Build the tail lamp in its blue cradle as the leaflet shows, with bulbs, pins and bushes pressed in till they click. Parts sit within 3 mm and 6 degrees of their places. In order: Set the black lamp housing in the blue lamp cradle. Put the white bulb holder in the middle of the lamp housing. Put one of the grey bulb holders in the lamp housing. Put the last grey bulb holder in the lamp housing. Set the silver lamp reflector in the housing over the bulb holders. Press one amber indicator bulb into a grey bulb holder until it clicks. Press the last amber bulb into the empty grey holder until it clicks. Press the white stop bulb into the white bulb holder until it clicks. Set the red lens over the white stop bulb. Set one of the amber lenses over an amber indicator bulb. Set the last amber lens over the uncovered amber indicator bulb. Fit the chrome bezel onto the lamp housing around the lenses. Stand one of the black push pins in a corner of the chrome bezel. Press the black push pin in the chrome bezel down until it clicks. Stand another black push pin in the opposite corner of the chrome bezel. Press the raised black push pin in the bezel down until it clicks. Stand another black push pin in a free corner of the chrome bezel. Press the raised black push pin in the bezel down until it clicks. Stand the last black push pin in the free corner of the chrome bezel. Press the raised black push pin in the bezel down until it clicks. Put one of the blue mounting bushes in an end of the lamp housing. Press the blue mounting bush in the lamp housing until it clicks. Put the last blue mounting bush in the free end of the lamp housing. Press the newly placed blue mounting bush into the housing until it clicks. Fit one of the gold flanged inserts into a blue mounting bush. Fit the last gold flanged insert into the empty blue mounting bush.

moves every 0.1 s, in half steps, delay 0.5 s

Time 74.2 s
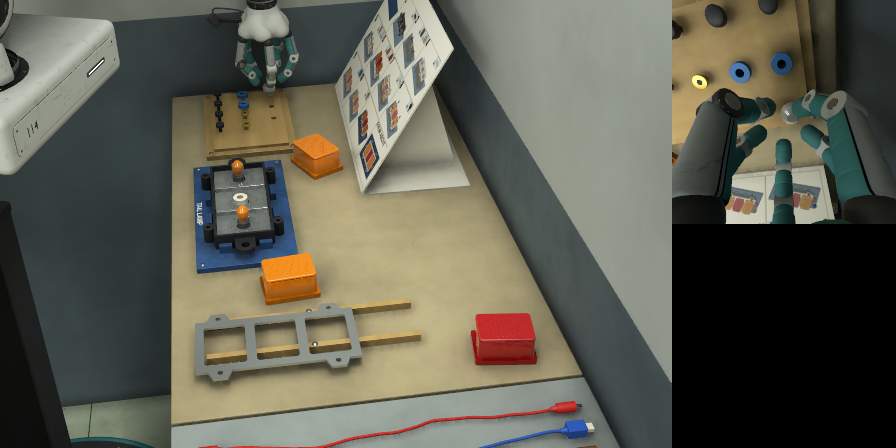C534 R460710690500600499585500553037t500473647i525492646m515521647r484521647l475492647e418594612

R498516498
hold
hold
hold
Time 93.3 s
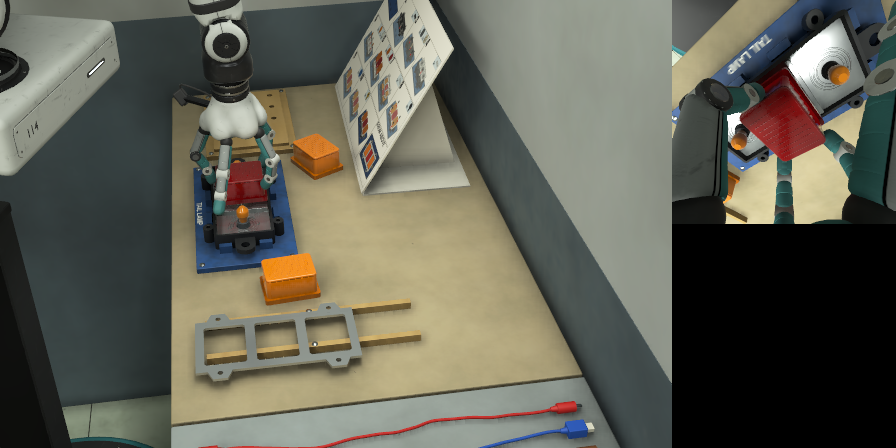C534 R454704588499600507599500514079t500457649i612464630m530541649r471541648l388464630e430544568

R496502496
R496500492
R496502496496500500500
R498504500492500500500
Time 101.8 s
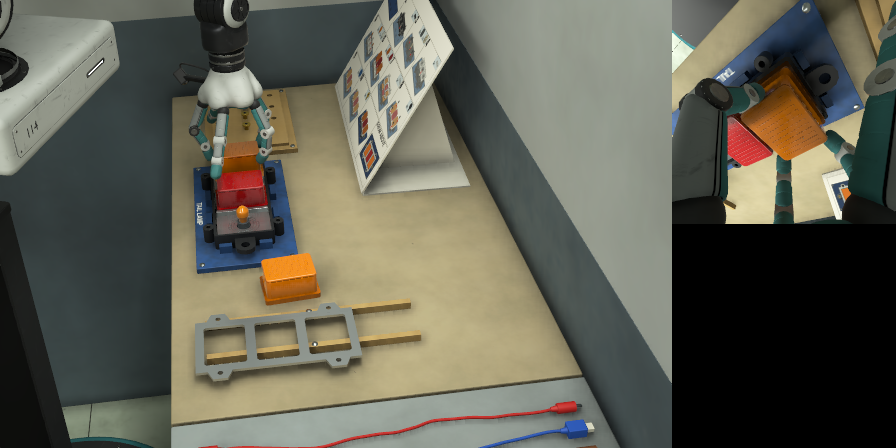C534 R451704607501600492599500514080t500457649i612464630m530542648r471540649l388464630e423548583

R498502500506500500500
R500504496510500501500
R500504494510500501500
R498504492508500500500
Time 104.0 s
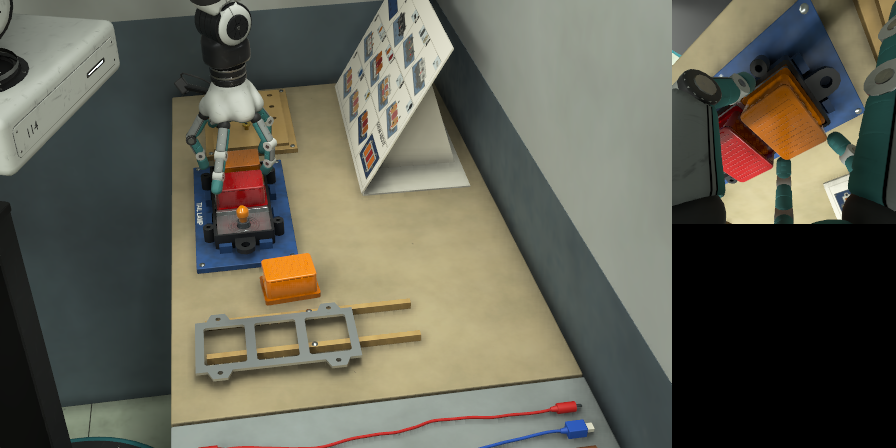C534 R451708606500600501599500513097t500444647i612464630m534547648r466546648l388464630e426550582

R498464496
R503458482
R510464463
R520474435
R527486413500498500500
R532496402500496500500
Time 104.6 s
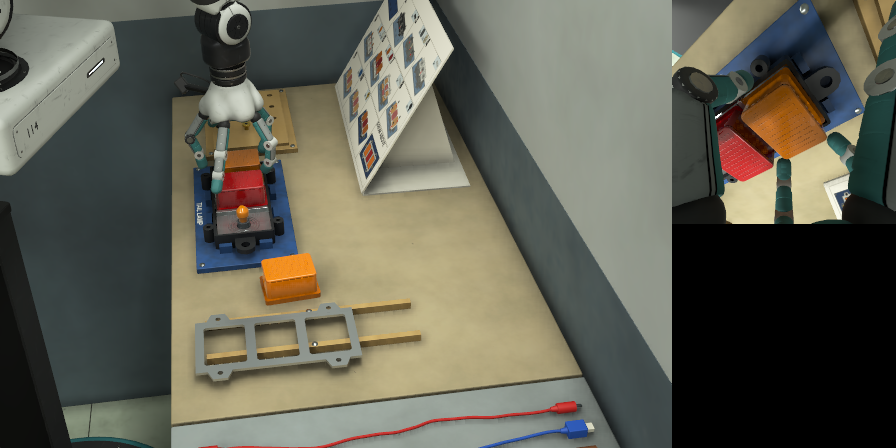C534 R451706606500600501599500513098t500443647i612464630m534547647r466546647l388464630e424547580

R534500400500496500500
R534502402498496500500
R534504402498496498500
R532506400498494498500
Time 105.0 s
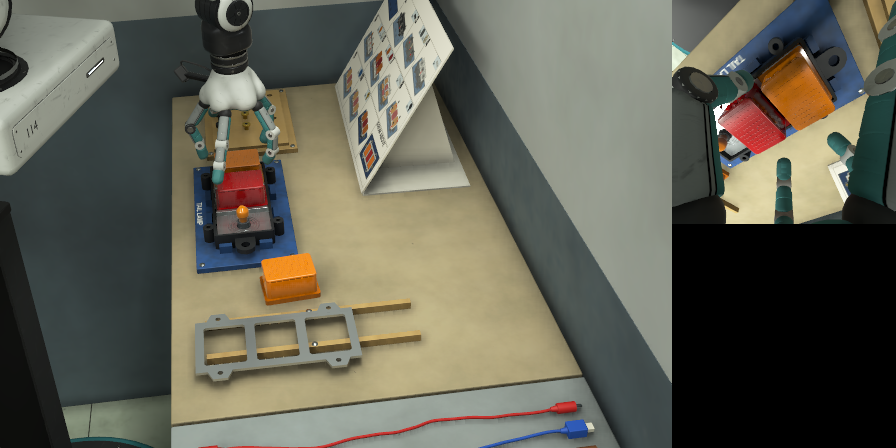C534 R455699596500600501599500513098t500443647i612464630m534547647r466546647l388464630e425542570

R530506400
R532508400498496500500
R532510402498496500500
R529518407498496498500
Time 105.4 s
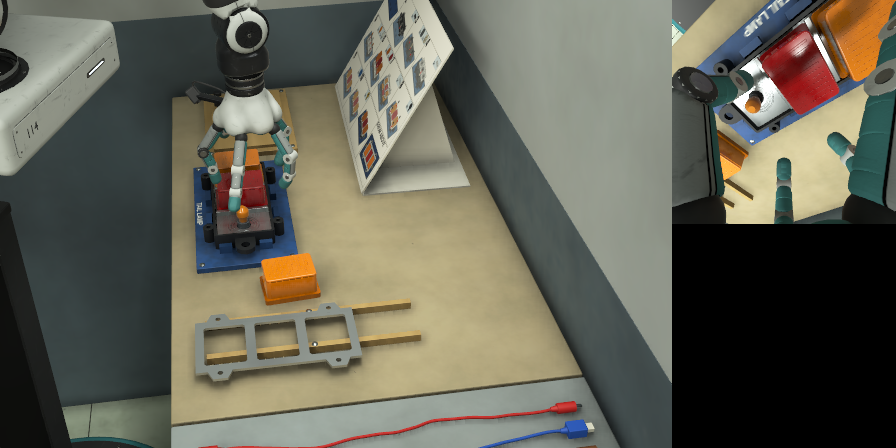C534 R462700577499600501599501516098t500443647i612464630m534547647r466546647l388464630e430541561

R527522417
R517526441
R510526467
R503518486
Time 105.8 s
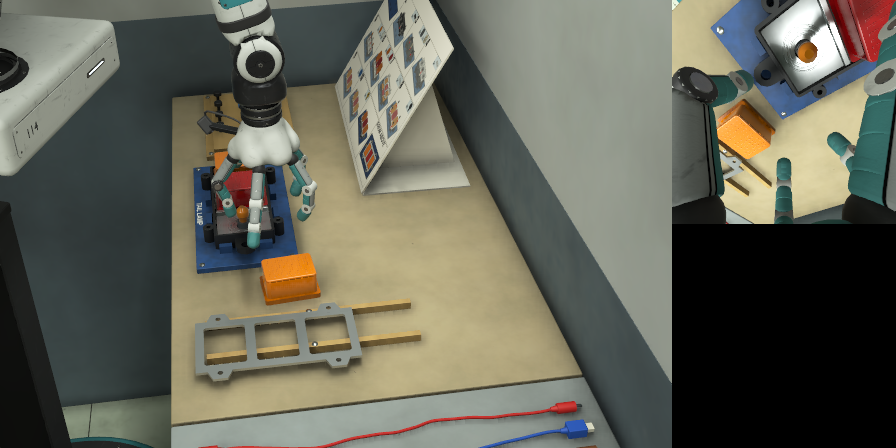C534 R470702553499600501598500520098t500443647i612464630m534547647r466546647l388464630e438543545

R500506496500500500500
hold
R496498498
R496500498
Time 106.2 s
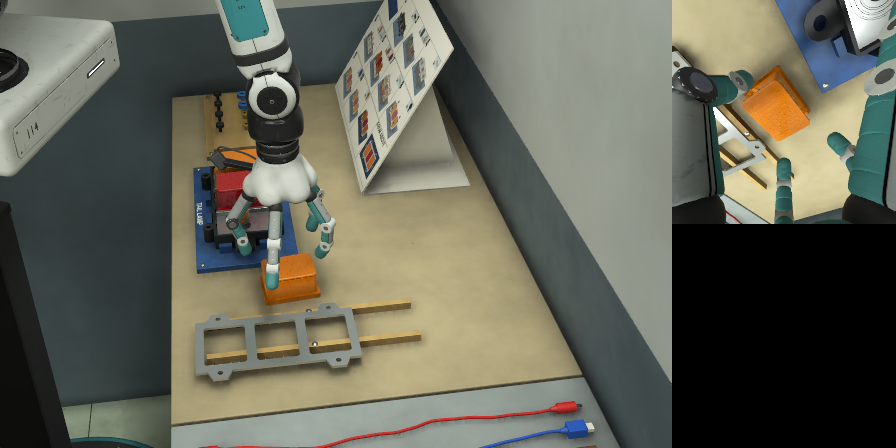C534 R475706539500600501598500521098t500443647i612464630m534547647r466546647l388464630e442547537

R498512500
R498524500
R498528500
R498524498
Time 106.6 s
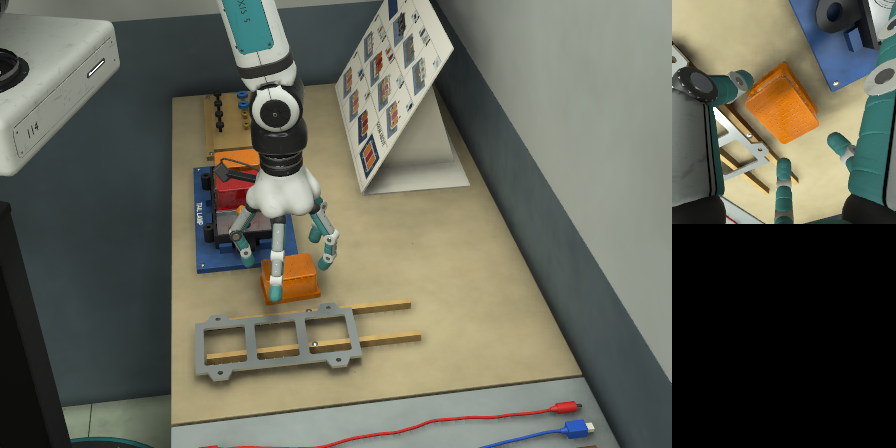C534 R476709537500600501598500521098t500443647i612464630m534547647r466546647l388464630e444549536

R498514498
hold
hold
hold
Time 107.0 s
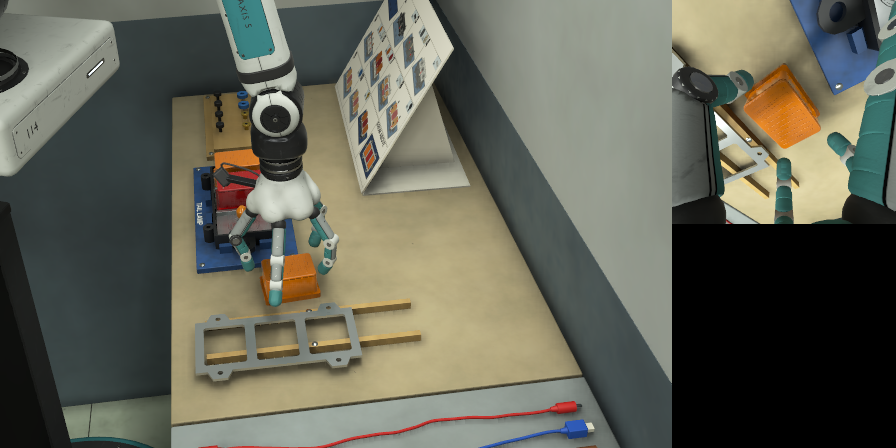C534 R476712537500600501598500521098t500443647i612464630m534547647r466546647l388464630e446551536

Rt500506500m497496500r503497500
Rt500505501m499498501r501498501
Rt500504501m499498501r501498501
Rt500504501m499498501r501498501
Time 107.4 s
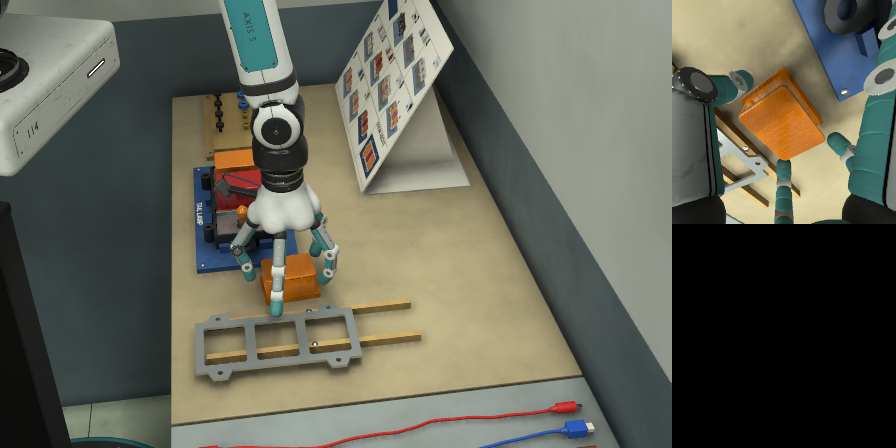C534 R476715537500600501598500521098t500443647i612464630m534547647r466546647l388464630e448554536

Rt500505501m498497501r502497501
Rt500506500m498497500r502497500
Rt500506500m497497500r503497500
Rt500507500m497496500r503497500
Rt500506500r502497500
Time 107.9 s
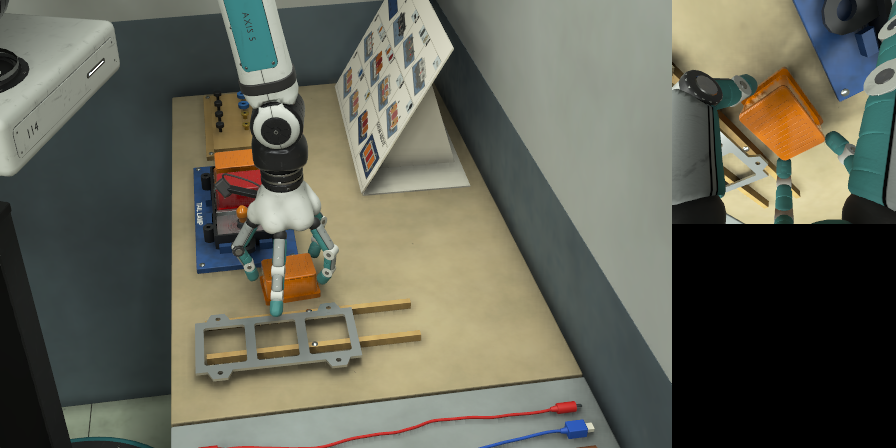C534 R476715537500600501598500521092t500448648i612464630m532545648r468545647l388464630e448554536

Rt500507499r502497500
Rt500507499m497496500
Rr503496500
R498496500
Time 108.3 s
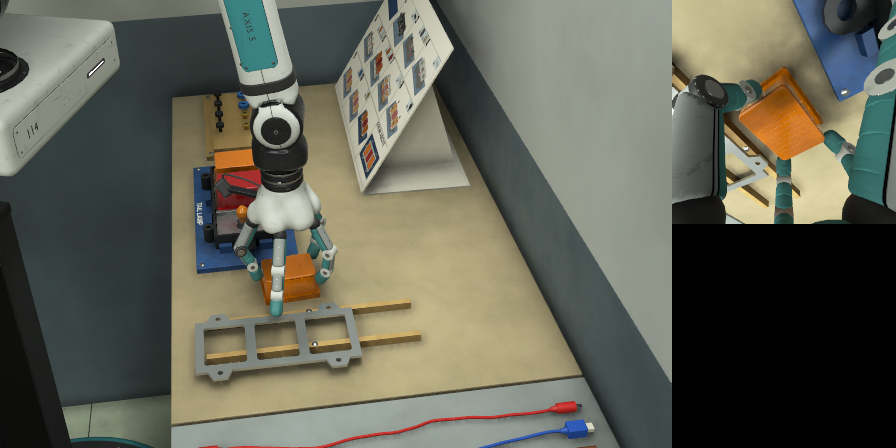C534 R476715537500600501598500521083t500454648i612464630m530542648r470542648l388464630e448554536

R496484502
R494468506
R483452525500502500500
R469444546502504500500
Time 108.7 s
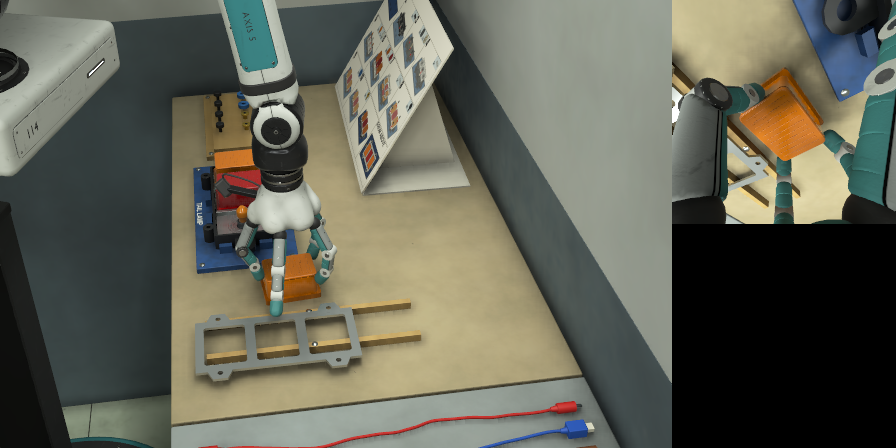C534 R476715537500600501598500521080t500458648i612464630m530541649r470541648l388464630e448554536

R458444568506504500500
R451452581506504500500
R447460589506506502500
R447470587508506502500
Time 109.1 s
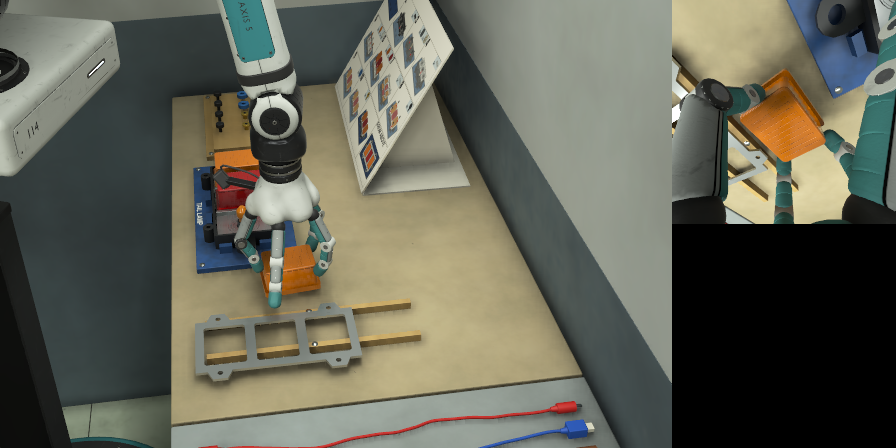C534 R474709540500600501598500521080t500458649i612464630m530541649r470541649l388464630e444549538

R454492576508504500500
R463514558506504500500
R478530535
R489536513
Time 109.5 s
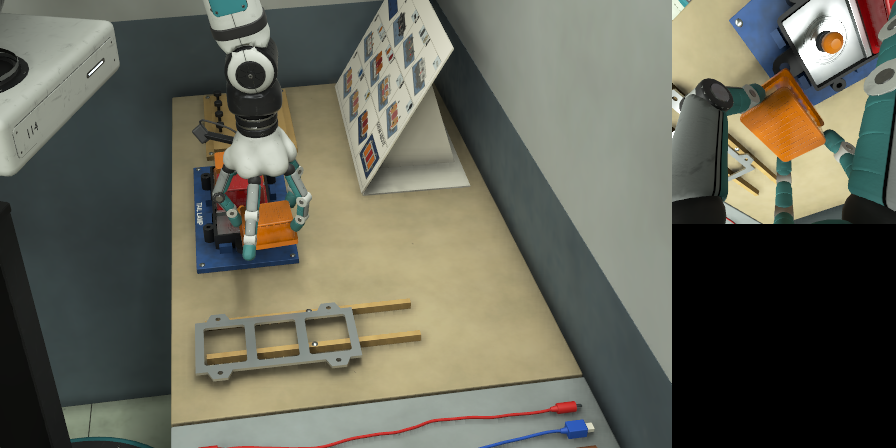C534 R464699557500600504599500517080t500458649i612464630m530541649r470541649l388464630e433539547

R496524502
hold
hold
hold
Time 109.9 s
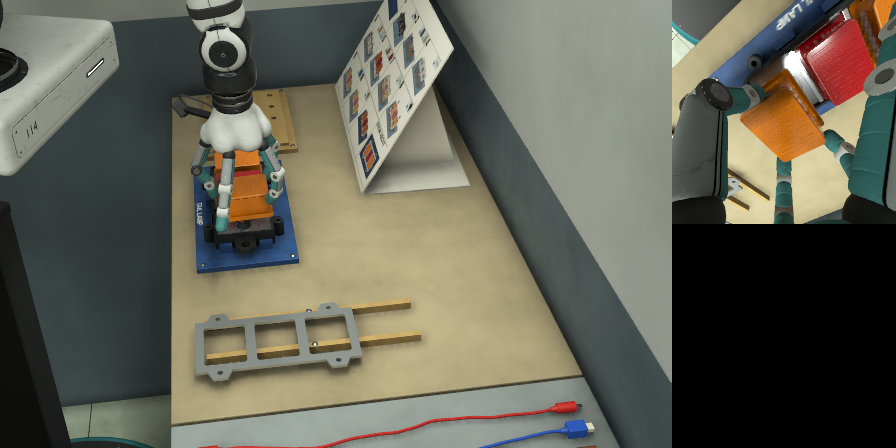C534 R457700570500600507599499514080t500458649i612464630m530541649r470541649l388464630e430539554

R498504500500500502500
R498510500500500504500
R498510500
R498506498
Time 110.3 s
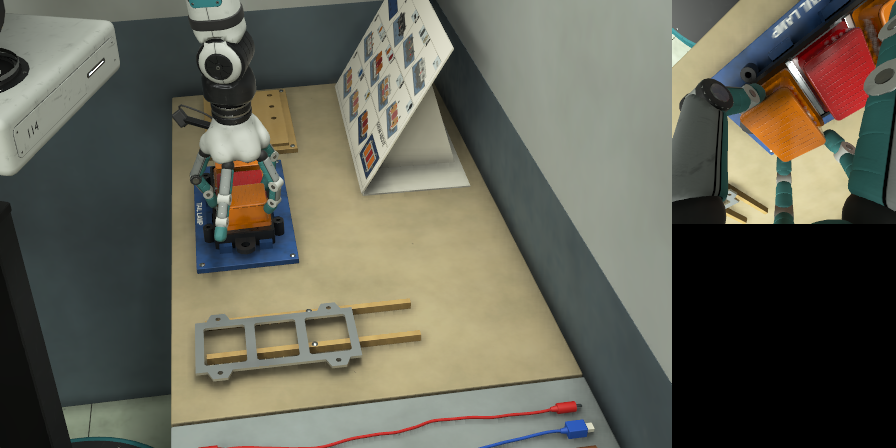C534 R456704570499600508599500514080t500458649i612464630m530541649r470541649l388464630e434543557

R496502494
R496500492
R496502496496500500500
R496504502492500500500
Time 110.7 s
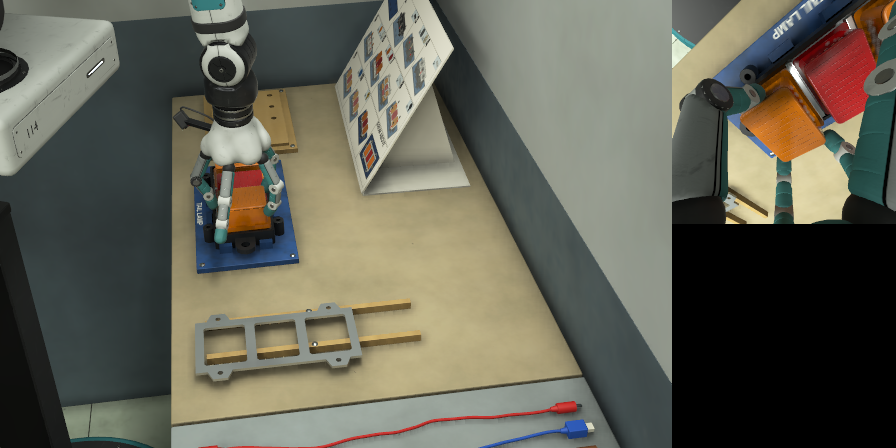C534 R456706571498600507599501514080t500458649i612464630m530541649r470541649l388464630e435544557

R496506504490500497500
R498506504492500498500
R498504504
R498502502498500500500
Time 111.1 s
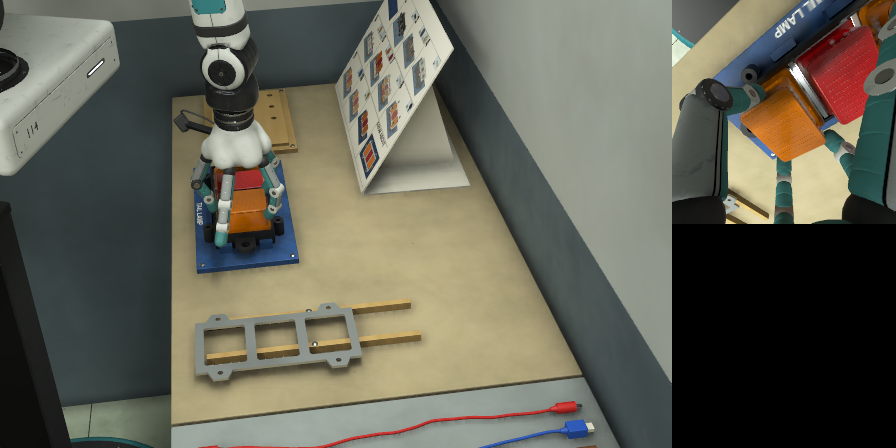C534 R456707570497600506599502514080t500458649i612464630m530541649r470541649l388464630e436545557

R498500500498500500500
R498498498
hold
R498498498
